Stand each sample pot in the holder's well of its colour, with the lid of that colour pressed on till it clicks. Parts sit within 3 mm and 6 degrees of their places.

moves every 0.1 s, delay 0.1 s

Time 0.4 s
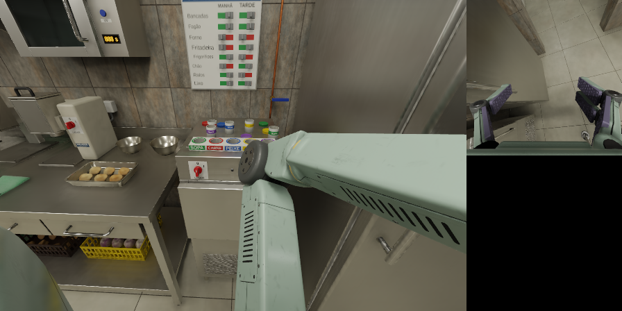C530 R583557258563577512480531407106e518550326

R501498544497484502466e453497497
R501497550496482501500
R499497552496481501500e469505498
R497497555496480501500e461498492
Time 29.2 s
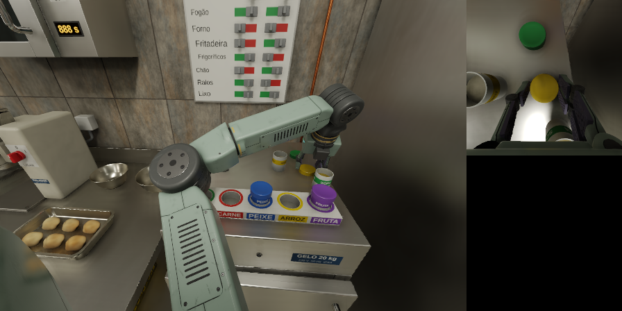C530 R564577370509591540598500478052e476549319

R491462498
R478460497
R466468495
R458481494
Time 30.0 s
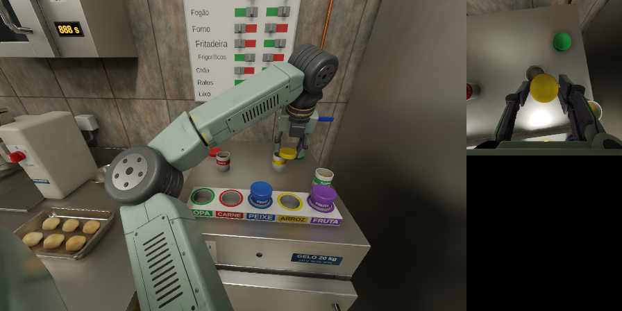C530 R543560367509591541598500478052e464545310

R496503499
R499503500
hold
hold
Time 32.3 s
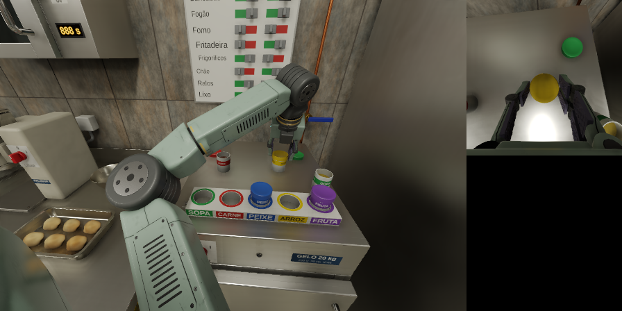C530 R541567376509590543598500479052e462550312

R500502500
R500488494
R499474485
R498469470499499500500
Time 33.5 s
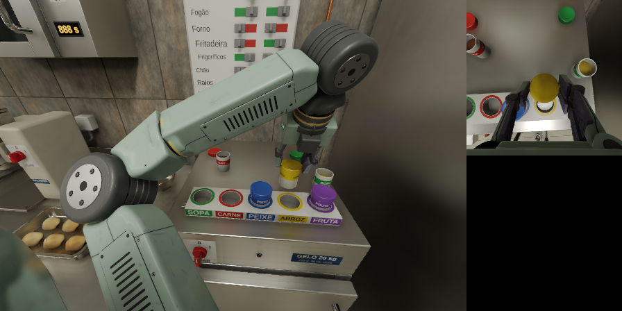C530 R537555338506591542599500487051e455543302

R498502481499498500500e498499497
R499503491499499500500
R500503497
R500502500
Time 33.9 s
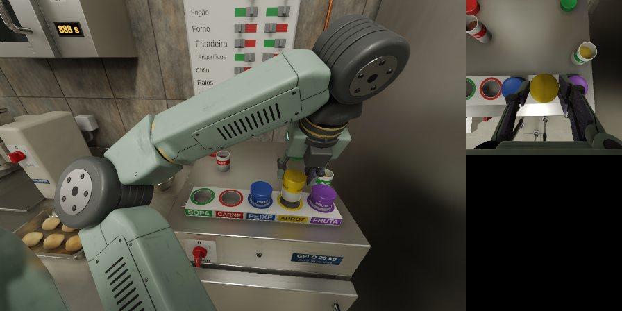C530 R536556329505591541599500489051e454543301

R500501500
hold
hold
R501504500e498498497
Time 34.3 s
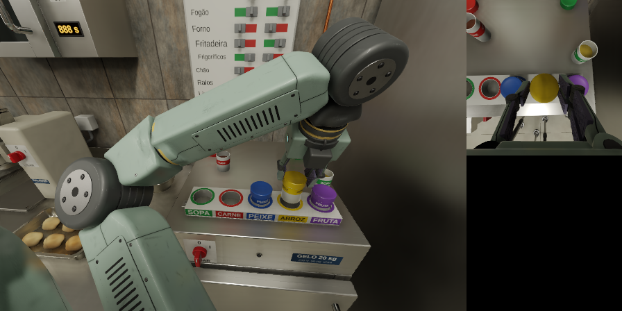C530 R536557329505591541599500489051e454544301

R501509500e495498494
R500513500e495500495
R500513500
R499514500e496503497
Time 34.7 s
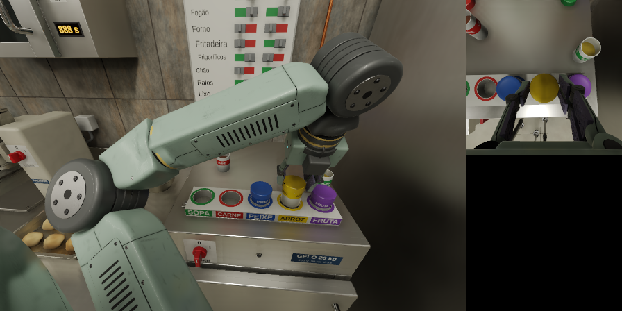C530 R537561329505591541599500489051e453544299

R500514499e494501494
R500510499e496499494
R500506499500500500510
R499503500
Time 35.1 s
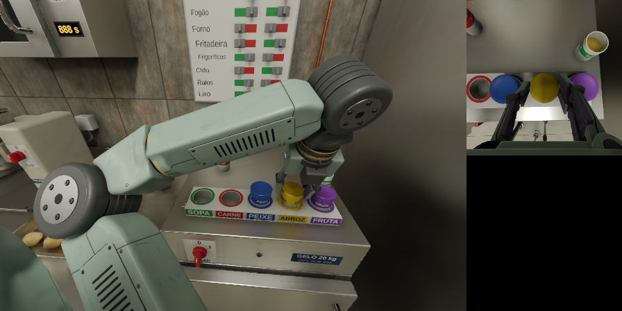C530 R537565329505591541599500489052e451544297

hold
R500501500
hold
hold
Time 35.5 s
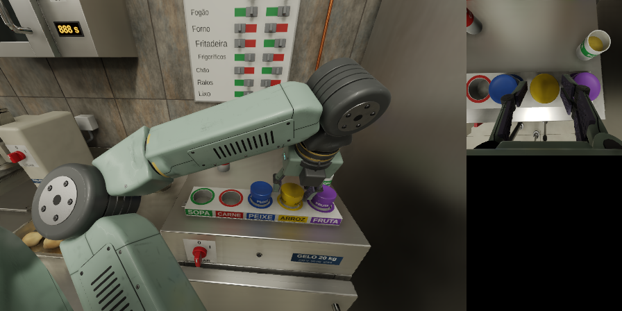C530 R536566329505591541599500489062e450544297

hold
R500493500
R501486503500500500507e506500507
R506480514e513498513
R512481528500501500500
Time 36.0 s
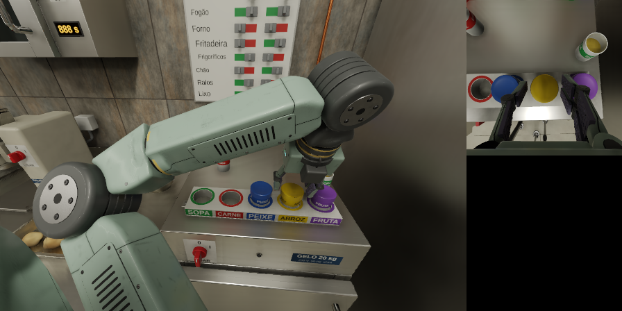C530 R537563330505591541599500489063e451544298

R517486542500502500500
R520493549500503500500
R520498552501503500500
R521500553501503500500
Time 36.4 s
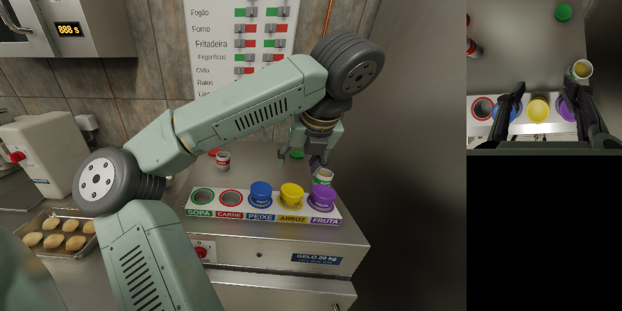C530 R543558344506592540599500487069e460542305

R521500553501503500500
R521501552502503500500
R522501554502504499500
R521503552502504499500
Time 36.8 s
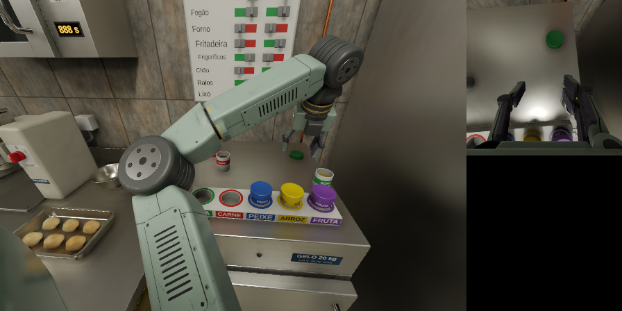C530 R551558366507592540598500482069e471542312

R521506553501504500500
R520510550501504500500
R518517546
R514522536
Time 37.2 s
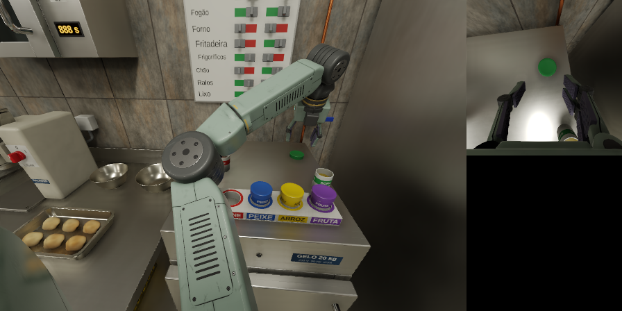C530 R560560387509592539597500477069e485543320

R509521522e511515510
R504517510
R501512503
R499508501
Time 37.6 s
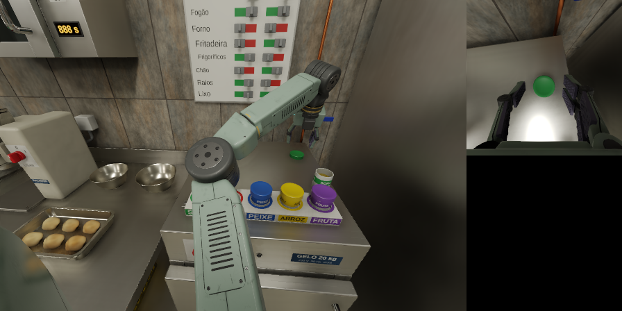C530 R564568397510591539597500476069e491548324

R500503500501500500500
hold
hold
hold
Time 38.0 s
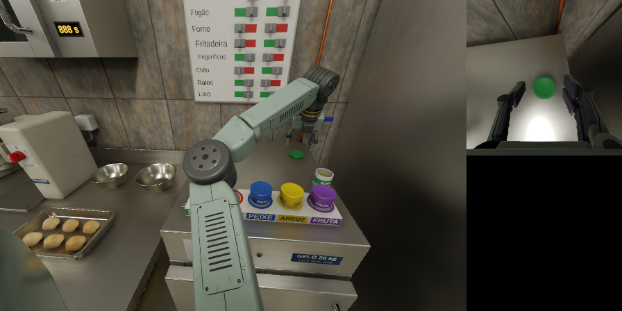C530 R564570397510591540597500476069e490549324

R500507500
R500515500
R500520500
R500518500
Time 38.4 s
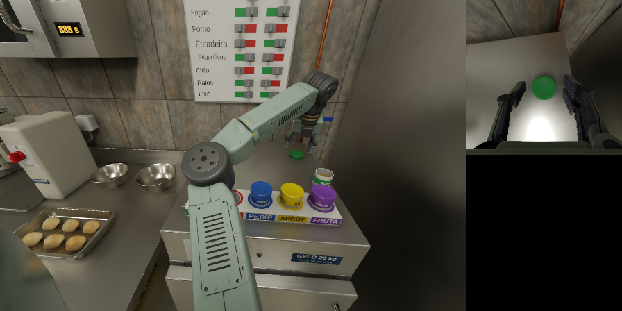C530 R564574397510591541597500476069e489551324

R500513500
R500508500500500500474
R500504500
R500502500
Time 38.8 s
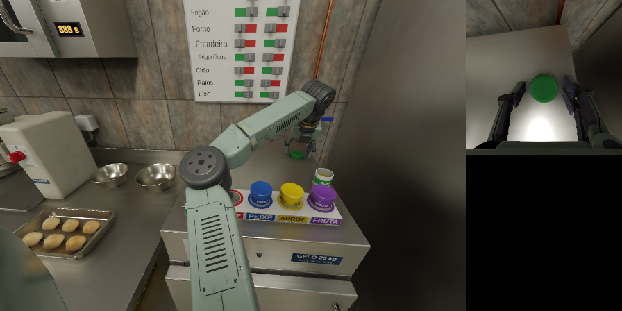C530 R564578397510591541597500476065e487553325

hold
hold
hold
R499494500
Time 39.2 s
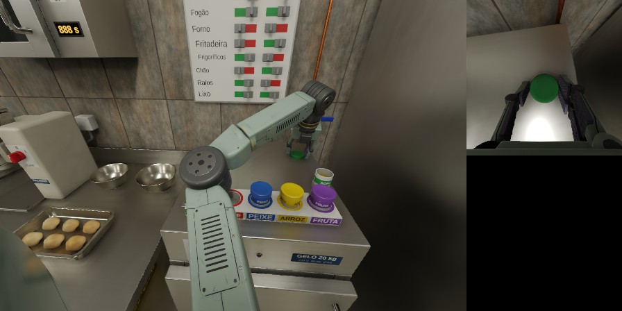C530 R564579397510591541597500476052e487554325

R500485499
R501471493
R502462484
R502462470500501500500
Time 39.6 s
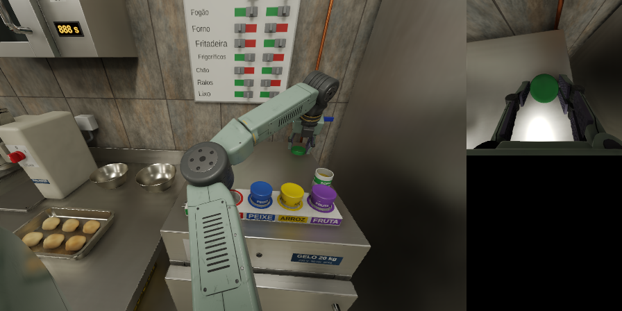C530 R564571395510591541597500476052e488551324

R503469458500502500500
R503482449500502500500
R503493446499502500500
R504499446499503500500
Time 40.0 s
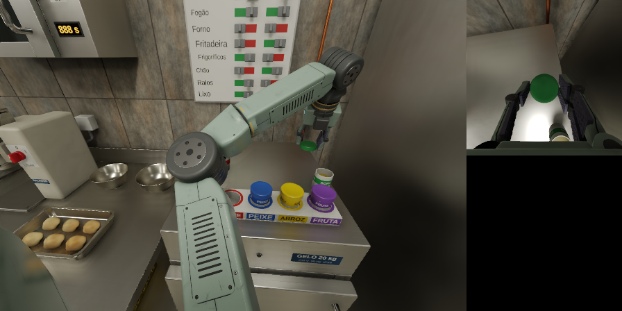C530 R565560378511590541597500474052e485544320

R504500451
R503500462499502500500
R501501474
R501502487
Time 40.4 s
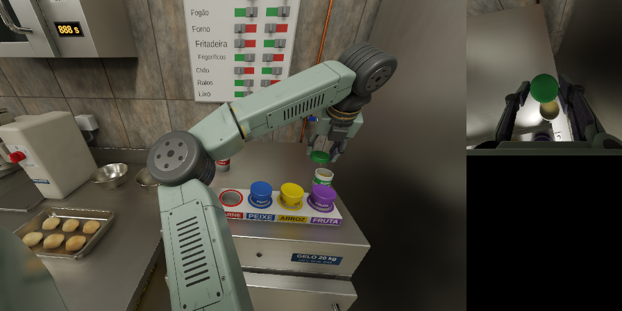C530 R566560360512590541596500471052e479541316

R501504494
hold
hold
hold
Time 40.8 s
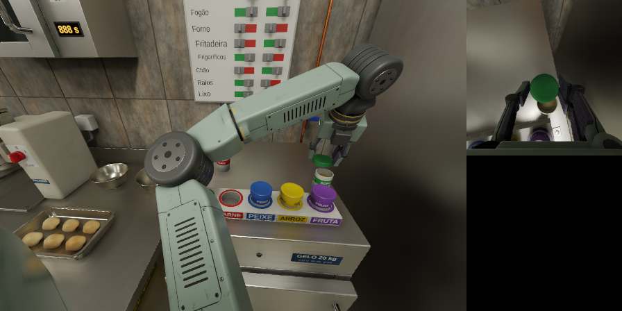C530 R566561358512591540596500471052e478542316

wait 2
R499500493
R498501485e496502499
R498501480
R498502481
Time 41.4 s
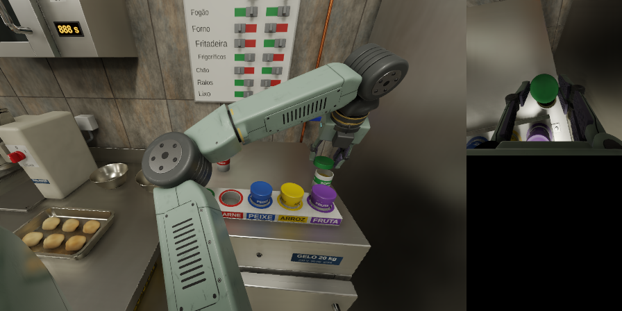C530 R566561354513591540596500471052e477542315

R499504487
R500507494
R500509499
R500509500
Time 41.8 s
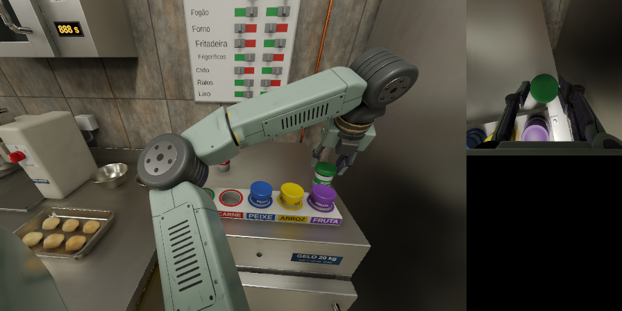C530 R566563349512591540596500471052e475542315

R500511500
R500513500
R500514500
R500516500
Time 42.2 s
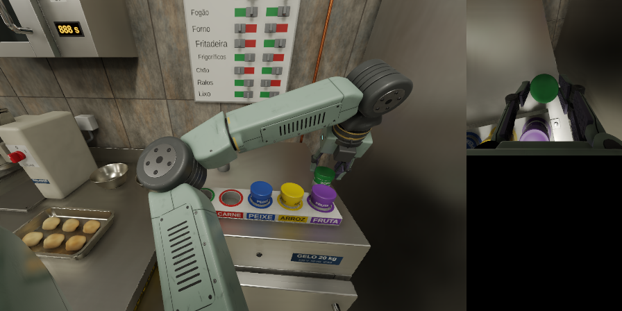C530 R566566349512591541596500471052e475544316

R500517500
hold
R500515501
hold
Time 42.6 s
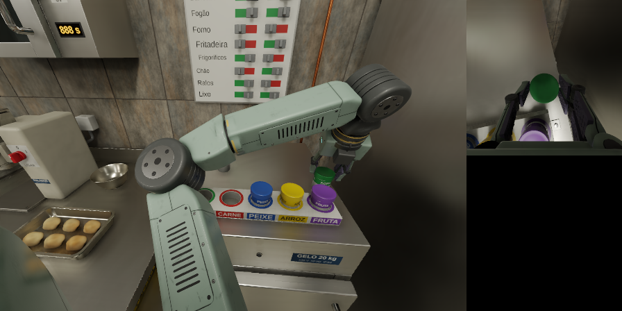C530 R566567350513590542596500471052e474544316

R500512501
R500507501
R500499501
R497482500
R491464499
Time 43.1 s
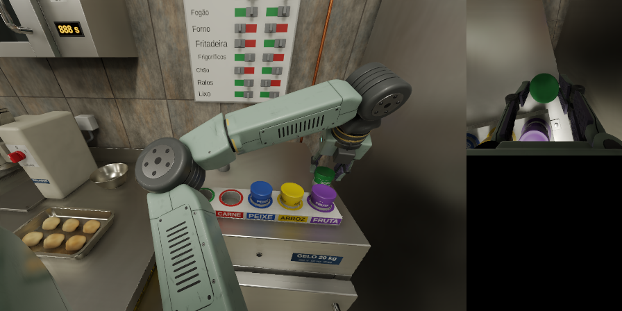C530 R565566349512591540596500471052e474543315

R480456495
R468459493500499500500
R457468492500494500500e477494483
R451479491500489500500e475499483
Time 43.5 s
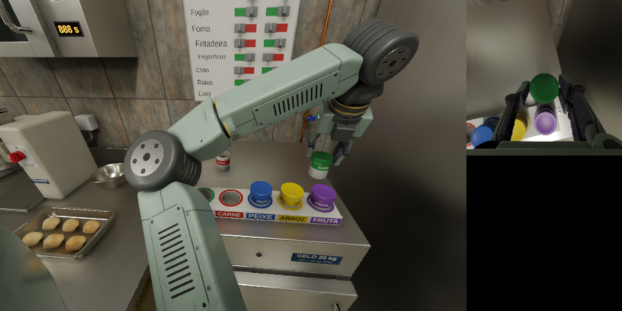C530 R558552348512591540596500471052e471539311

R447488490500486501500e472506485
R445494490500487501500e470508483
R444498490499488501500
R443500490499489501500
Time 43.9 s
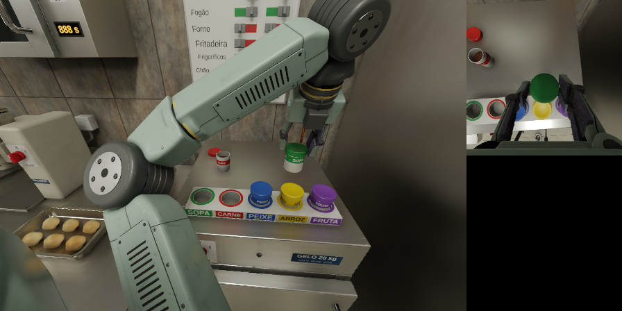C530 R537546344506591542599500487052e460541304

R443500490500489501500e466509470
R443500490500489500500e466506464
R444501490499488500500e467502456
R444503490499487500500e471501455
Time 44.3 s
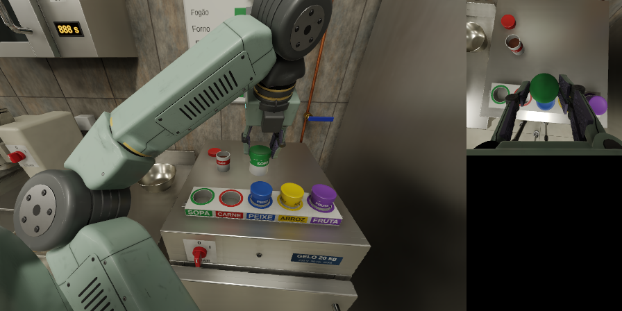C530 R514545340499591542600500502052e446544292

R447506490500487501500e474504457
R450509490500488501500e477504455
R454515491500492501500e479504450
R462520493e482505451
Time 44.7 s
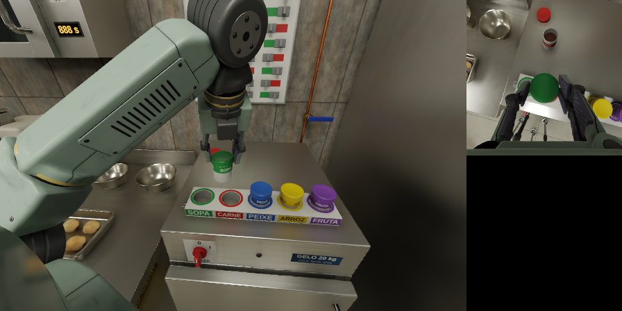C530 R492548336492591541598500520052e435546274

R477520496e488506467
R489518498e493504478
R497512500e497502489
R499506500e499500494
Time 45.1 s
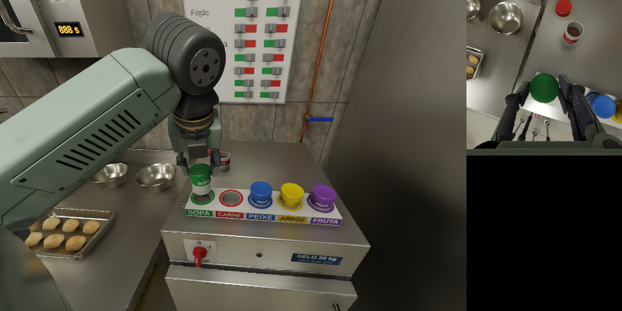C530 R482556334491591541598500522052e429548259

R500502500
hold
hold
R500504500
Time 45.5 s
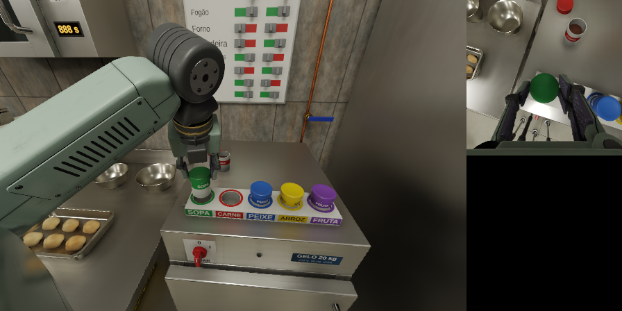C530 R481557334490591541598500522052e429548257

R501509500
R500513500
R500514500
R500514499e495512501
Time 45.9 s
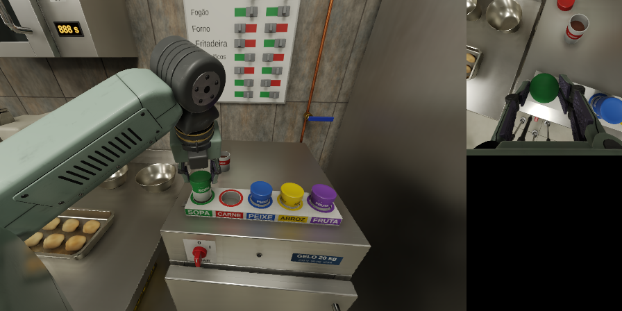C530 R481561334490591541597500522052e428549257

R500513499e495515505
R500510499e497512506
R500507500500500500510e498506501
R500503500500500500509e499502500
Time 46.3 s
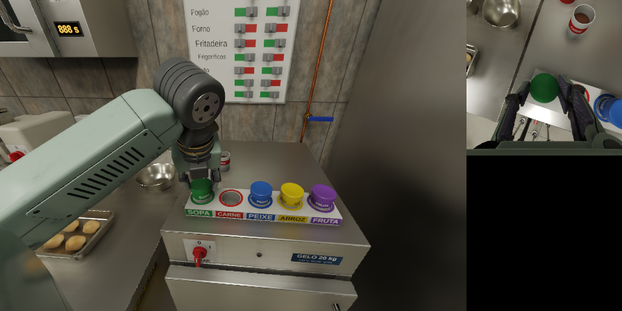C530 R481566334490591541597500522052e427554258

R500501500
hold
hold
hold
R500493501
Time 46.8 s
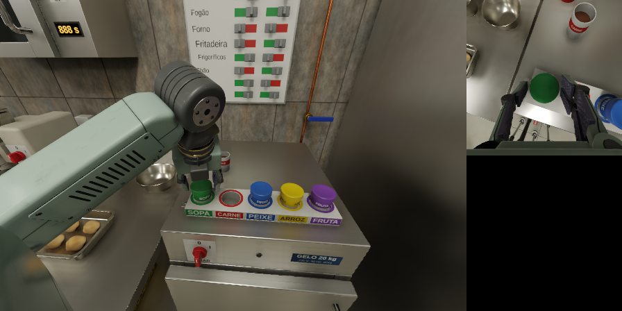C530 R481566334490591541597500522061e426555258

R500487505500500500507e505486498
R501485520e509481507
R501486538
R501491552500501500500
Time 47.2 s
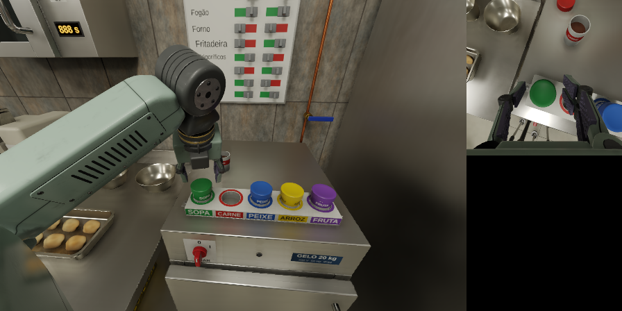C530 R482561339490591541597500522068e428550259

R501495558
R501498558501502500500
R501498560e517501542
R500501560e519504543
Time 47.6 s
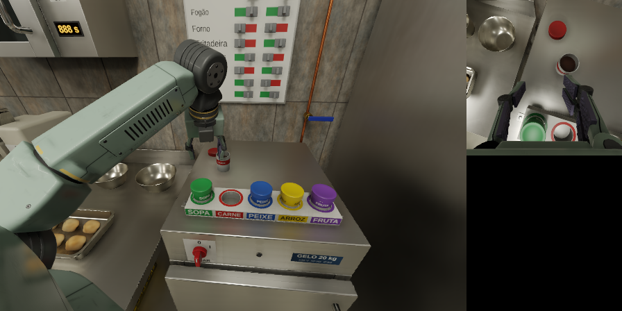C530 R482559362492591540598500520068e435546274

R501502559501501500500e521503540
R501504558502502500500e523507540
R501506559502502501500e525509540
R501514554
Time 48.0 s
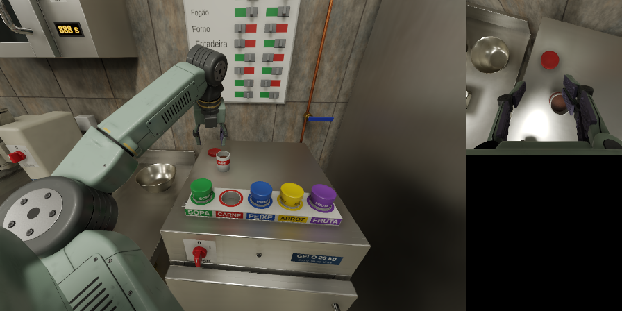C530 R482560386493591541598500518068e444547291

R501517546
R500519529
R500518515501501500500
R499513505
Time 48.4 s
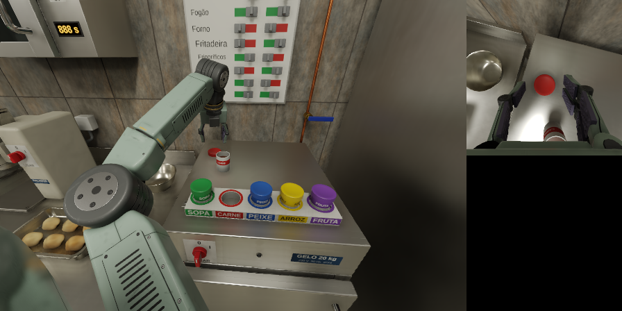C530 R482567402492591541598500518068e452550303

R500508501
hold
hold
hold
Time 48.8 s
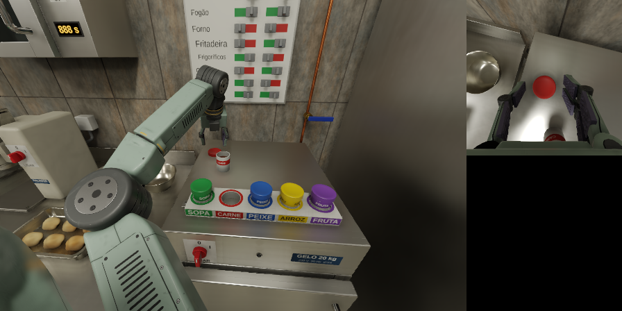C530 R483570402493591542599500517068e451553303

R500508500
R500515500
R500519501
R500517501
R500513500
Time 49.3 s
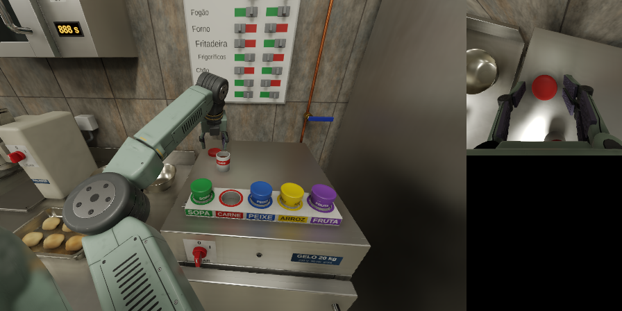C530 R482575402493591542598500517068e450555303

R500508499500500500474
R500504500
R500502500
hold
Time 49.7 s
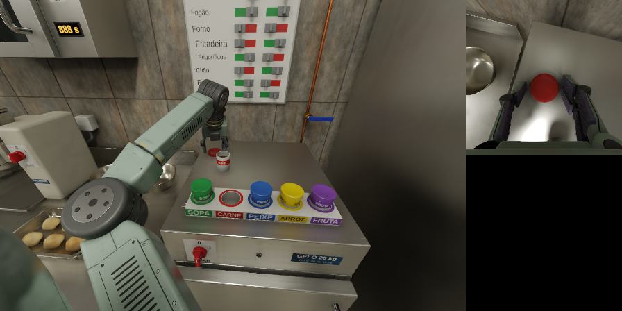C530 R483578402492591542599500517061e448557303

hold
R500495500
R500487500
R501474497
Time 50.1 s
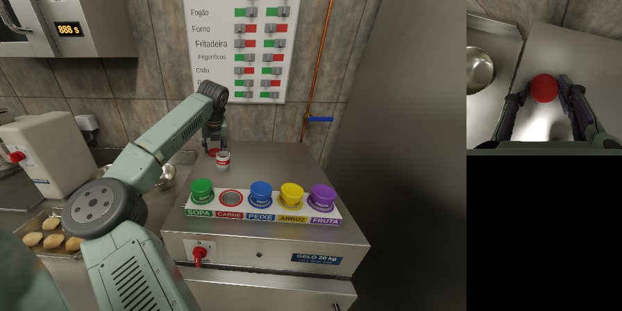C530 R482578402492591542598500517053e449557303

R503464493
R507461483
R512465472500502500500
R513479465
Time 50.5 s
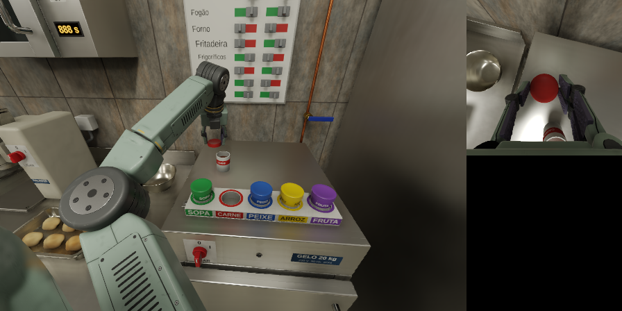C530 R484565399493591542599500517052e451550302

R513491464499502500500
R511500472499502500500
R508501481
R504503491
